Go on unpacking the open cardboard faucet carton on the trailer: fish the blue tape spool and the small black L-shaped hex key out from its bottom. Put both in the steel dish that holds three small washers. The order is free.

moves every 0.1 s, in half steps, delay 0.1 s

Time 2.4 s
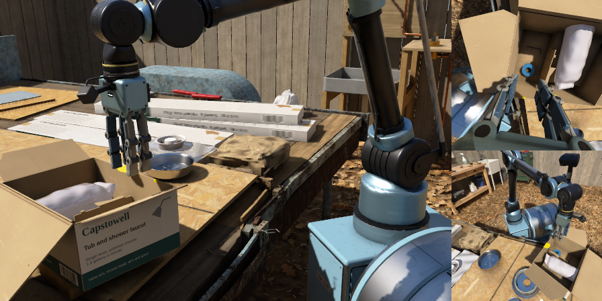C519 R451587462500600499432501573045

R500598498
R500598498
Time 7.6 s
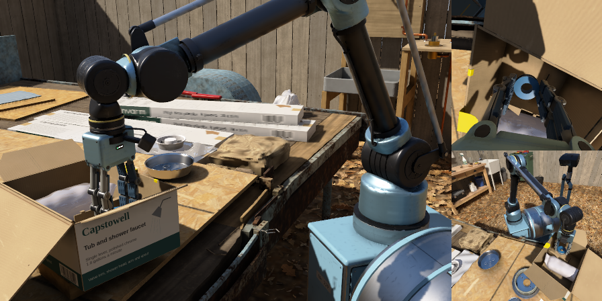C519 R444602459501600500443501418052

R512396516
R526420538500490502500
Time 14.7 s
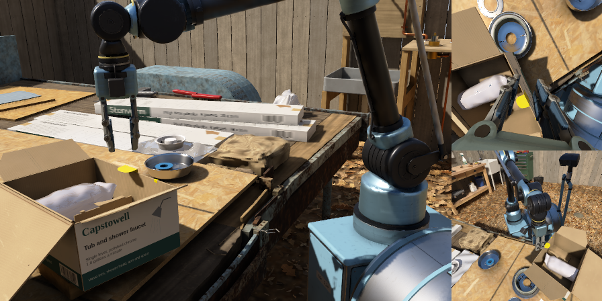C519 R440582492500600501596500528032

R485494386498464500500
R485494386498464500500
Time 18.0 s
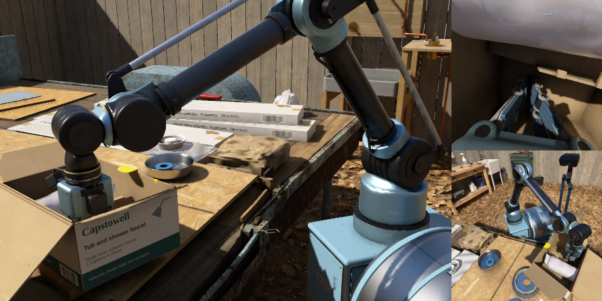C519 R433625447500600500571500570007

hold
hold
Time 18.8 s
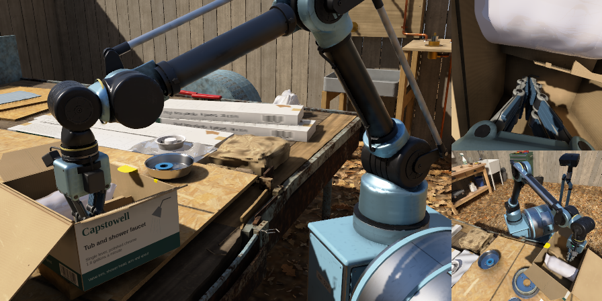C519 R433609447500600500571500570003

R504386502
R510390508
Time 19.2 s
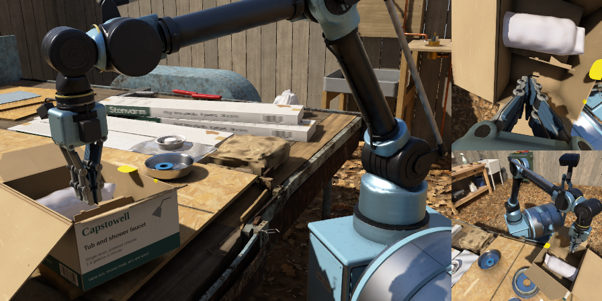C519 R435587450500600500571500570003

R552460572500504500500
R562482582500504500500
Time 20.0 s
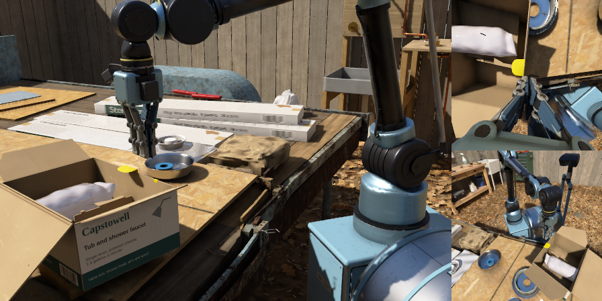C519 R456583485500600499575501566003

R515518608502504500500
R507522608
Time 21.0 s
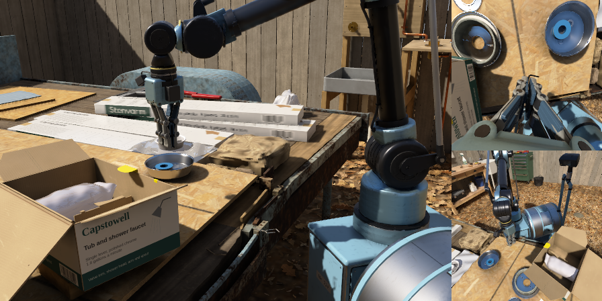C519 R461598544499600499579501561003

R503538604502504498500
R505538604502504500500
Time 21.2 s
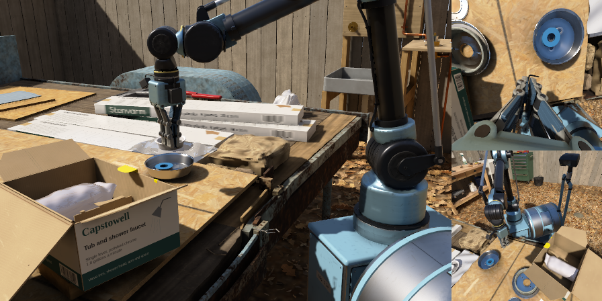C519 R461601552500600499580501560003

R505538606502504500500
R505536604504504500500
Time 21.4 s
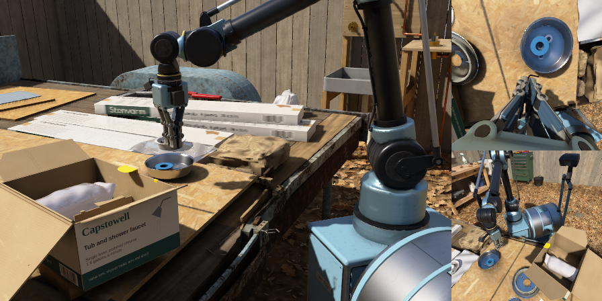C519 R462606566500600499581501559003

R502538596502504500500
R502542584502504500500
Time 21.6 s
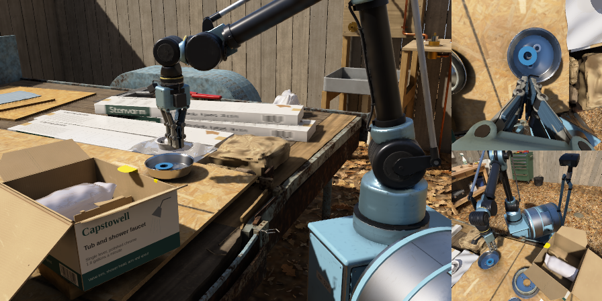C519 R462609574500600499582501558003

R500548566
R502548546
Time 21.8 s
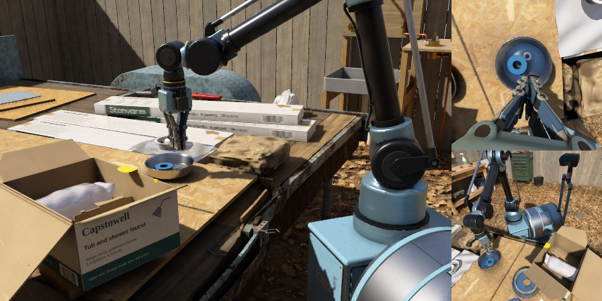C519 R462615584500600499582501557003

R500538524
R500526508
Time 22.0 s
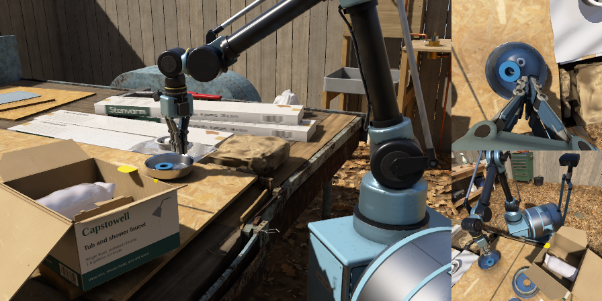C519 R462620587500600499582500557003

R500512500
hold
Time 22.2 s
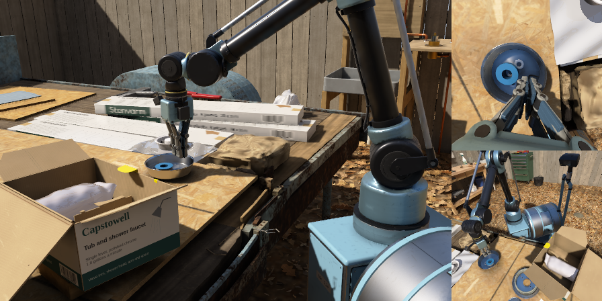C519 R463622587500600500582500557003

hold
hold
hold
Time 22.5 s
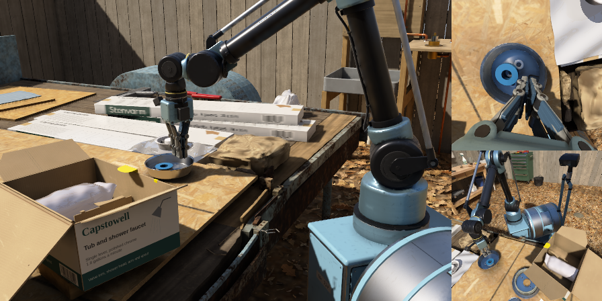C519 R462622587500600500582500557003

R498514500
R498528500
R498536500
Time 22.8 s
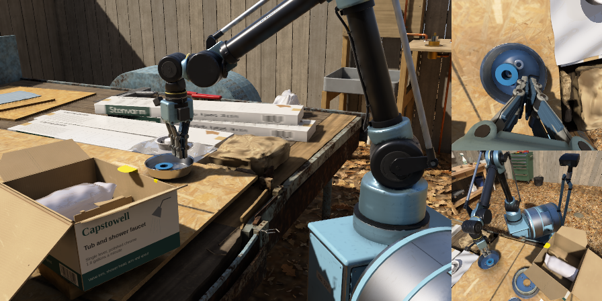C519 R462624587500600500582500557003

R500532500
R498526500
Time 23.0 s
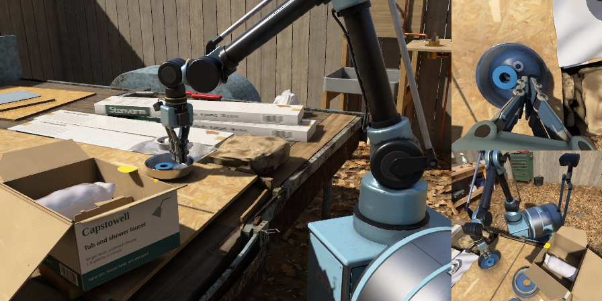C519 R462628587500600500582500557003

R500520498
R500510498
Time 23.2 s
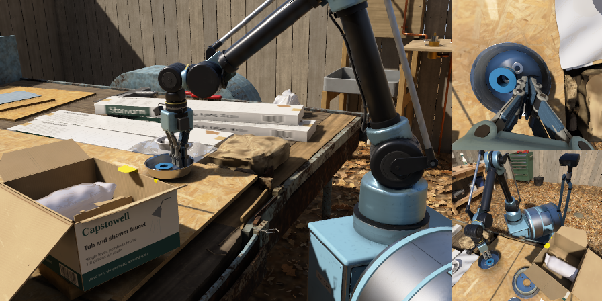C519 R462630588500600500582500557003

R500502498500500500510
R500498498500500500507
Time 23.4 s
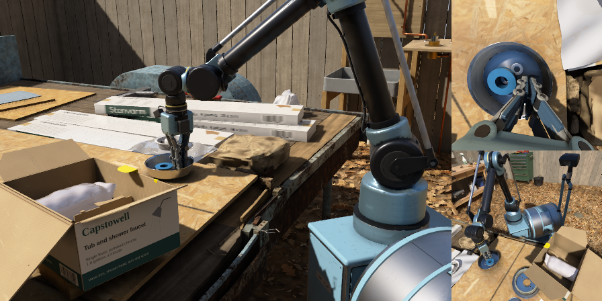C519 R462631587500600500582500557003

hold
hold
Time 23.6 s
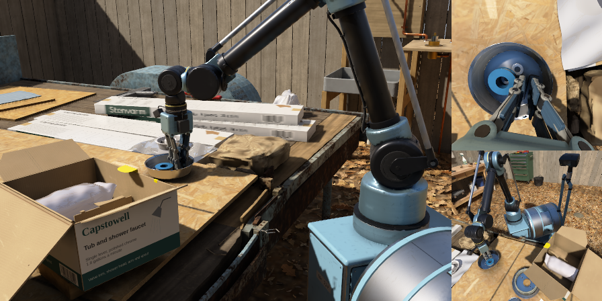C519 R462631587500600500582500557013

hold
hold
R500484498
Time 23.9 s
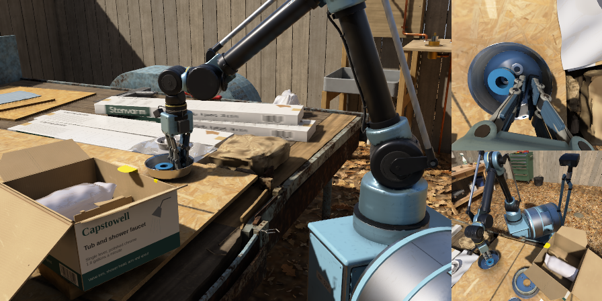C519 R462631587500600500582500557013

R502466498
R510446496
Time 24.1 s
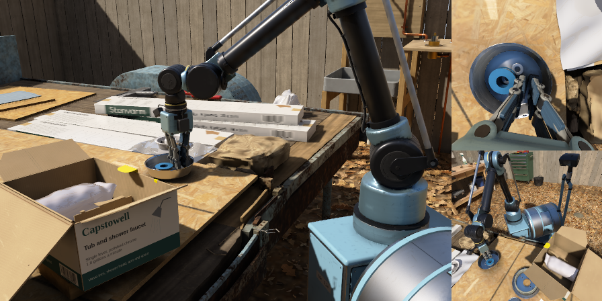C519 R462629587500600500582500557013

R520434492500500500526
R540428486
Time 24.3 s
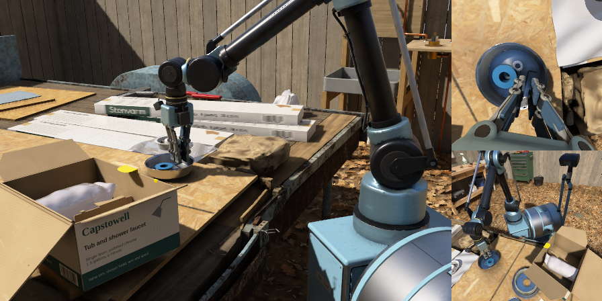C519 R464622587500600500582500557017

R556428480500500500540
R568428476500500500525
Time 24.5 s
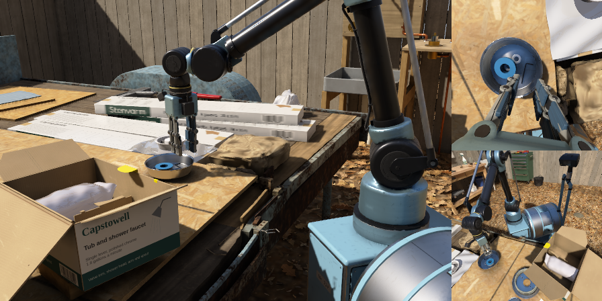C519 R469614585500600500582500557056

R572430474500500500526
R572434476
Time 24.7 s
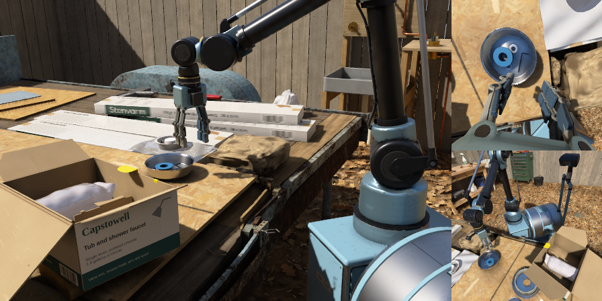C519 R475609584500600500582500557065

R566440478500500500518
R552452482
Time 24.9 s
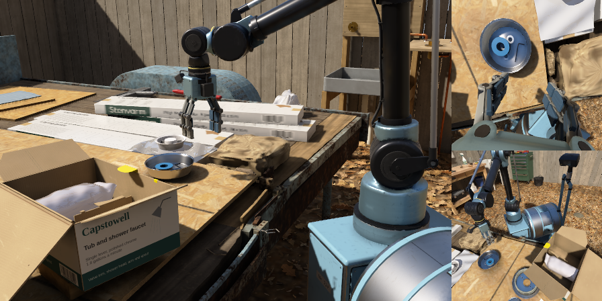C519 R483601581500600500582501557090

R536466486
R518484492
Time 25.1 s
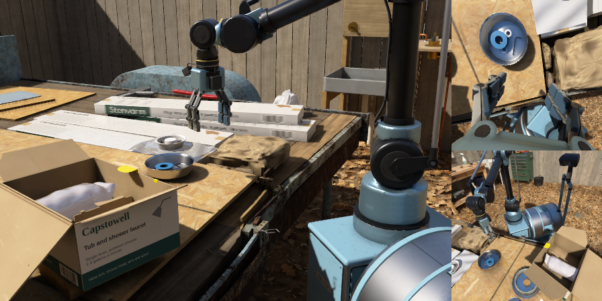C519 R487597580499600500582501557090

hold
hold
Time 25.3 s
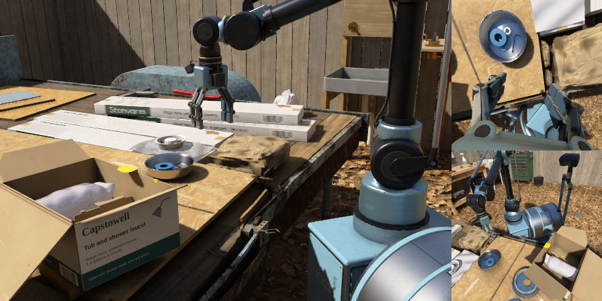C519 R488596579500600500582501557090

hold
hold
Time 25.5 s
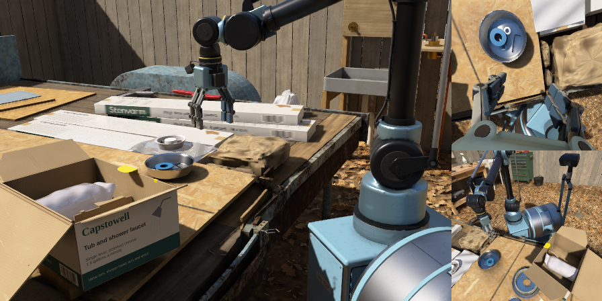C519 R488596579500600500582500557090

hold
hold
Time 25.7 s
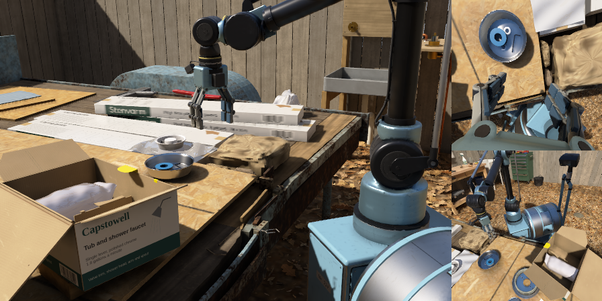C519 R488597579500600500582500557090

hold
hold
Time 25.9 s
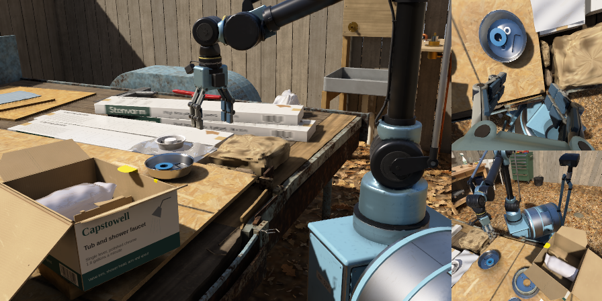C519 R488597579500600500582500557090

hold
hold
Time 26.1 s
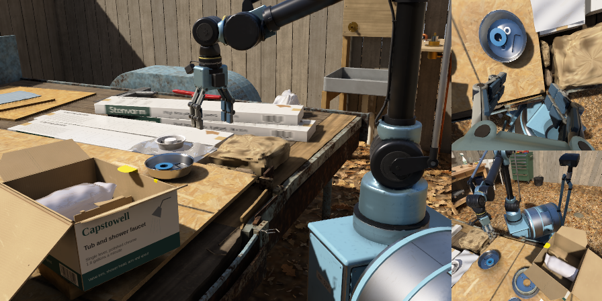C519 R488597579500600500582500557090

done
